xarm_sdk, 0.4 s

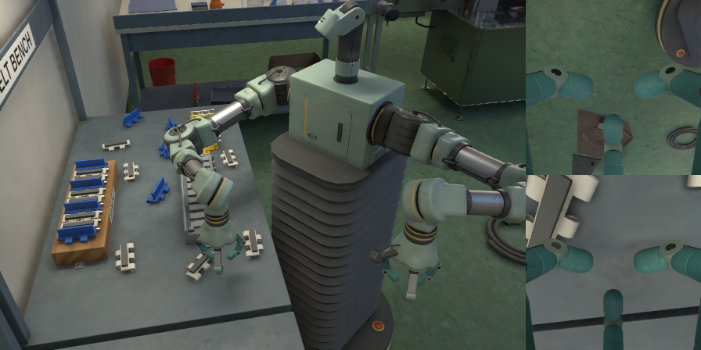R 509 -15 49, 0 0 -100, -23 97 0, 38, tips 0 -27 132, 23 13 132, -23 13 132. L 360 420 170, 0 0 -100, 0 -100 0, 38, tips 0 27 133, 23 -13 132, -23 -14 132. Base. Camera 1052 660 942, -59 -56 -58, -69 73 -1
right.set_servo_cartesian([508.7, -14.5, 48.9, 179.9, 0.2, -166.5])
right.set_gripper_position(226)
right.move_thumb(0.0, -26.8, 132.4)
right.move_index(23.4, 13.4, 132.2)
right.move_middle(-23.4, 13.4, 132.2)
left.set_servo_cartesian([360.4, 419.9, 170.1, -180.0, 0.1, 0.1])
left.set_gripper_position(225)
left.move_thumb(0.0, 26.9, 132.6)
left.move_index(23.2, -13.5, 132.4)
left.move_middle(-23.2, -13.5, 132.4)
base.move(0.0, 0.0, 0.0)

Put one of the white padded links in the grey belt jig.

right.set_servo_cartesian([515.1, -39.0, 49.1, 179.9, 0.2, -166.5])
right.set_gripper_position(228)
right.move_thumb(0.0, -27.5, 133.1)
right.move_index(23.4, 13.7, 132.5)
right.move_middle(-23.4, 13.7, 132.5)
left.set_servo_cartesian([360.5, 419.8, 170.1, -180.0, 0.1, 0.1])
left.set_gripper_position(228)
left.move_thumb(0.0, 26.7, 132.8)
left.move_index(23.3, -13.9, 132.5)
left.move_middle(-23.3, -13.9, 132.5)
base.move(0.0, 0.1, 0.0)
